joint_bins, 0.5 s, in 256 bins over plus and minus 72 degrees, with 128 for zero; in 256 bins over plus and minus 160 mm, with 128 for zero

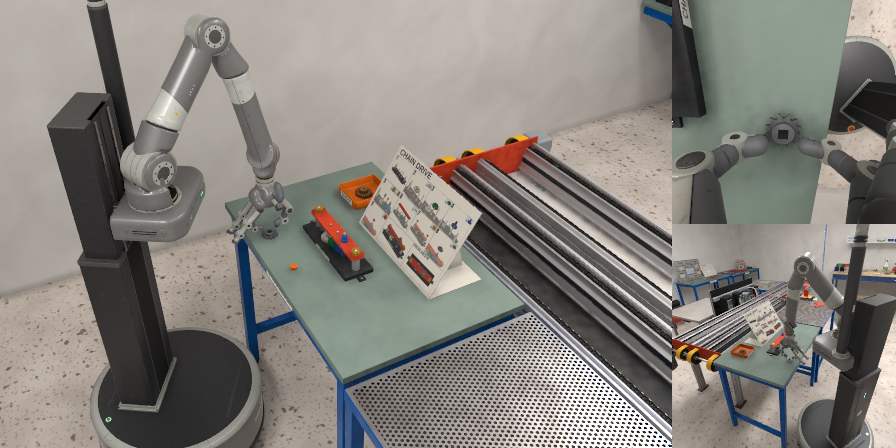R joints -56 34 -19 138 43 16 137, 335 209 32, 0 0 -100, -84 -54 0, 34, tips 0 -31 158, 30 125 157, 0 27 160, -30 120 161. Torso joints 797. Base. Camera 704 -1501 1352, -7 80 -60, 100 9 0

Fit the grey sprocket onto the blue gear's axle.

132 130 132 127 131 125 126 55 128 128 128 128 128 128 128 128 128 128 125 131 128 128 128 128
